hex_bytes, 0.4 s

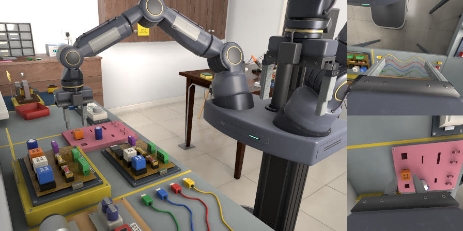R -315 346 827, 0 100 0, 81 0 58, 42. L 238 149 509, 0 100 0, 60 0 -80, 110. Base. Camera 414, 1 35 94, 100 -3 0

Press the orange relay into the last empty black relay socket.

7FA81C8D38008008009F0800800800800800800000800800800
